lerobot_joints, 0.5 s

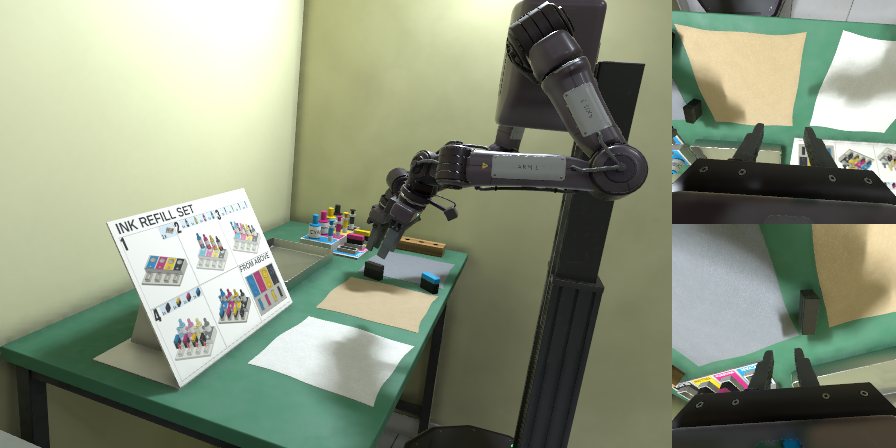R joints 4 13 -49 88 19 -73 50, 422 -54 83, 29 -9 -95, 30 95 0, 28. L joints -39 14 10 126 -40 -62 39, 319 253 171, 34 -3 -94, 8 100 0, 55. Torso joints 945. Base. Camera 106 1344 499, 29 -93 -25, -94 -32 9
{"right_j1.pos": 4.1, "right_j2.pos": 12.7, "right_j3.pos": -49.4, "right_j4.pos": 88.1, "right_j5.pos": 18.8, "right_j6.pos": -73.4, "right_j7.pos": 49.6, "right_grip.pos": 26, "left_j1.pos": -38.5, "left_j2.pos": 14.1, "left_j3.pos": 10.1, "left_j4.pos": 126.5, "left_j5.pos": -40.3, "left_j6.pos": -62.0, "left_j7.pos": 39.1, "left_grip.pos": 50, "t1.pos": 944.7, "forward.pos": 0.0, "left.pos": 0.0, "turn_left.pos": 0.0}

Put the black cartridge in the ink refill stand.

{"right_j1.pos": 8.2, "right_j2.pos": 8.3, "right_j3.pos": -59.0, "right_j4.pos": 82.5, "right_j5.pos": 26.0, "right_j6.pos": -75.2, "right_j7.pos": 54.7, "right_grip.pos": 26, "left_j1.pos": -38.6, "left_j2.pos": 14.1, "left_j3.pos": 10.1, "left_j4.pos": 126.5, "left_j5.pos": -40.2, "left_j6.pos": -62.0, "left_j7.pos": 39.1, "left_grip.pos": 50, "t1.pos": 944.8, "forward.pos": 0.1, "left.pos": 0.0, "turn_left.pos": 0.0}
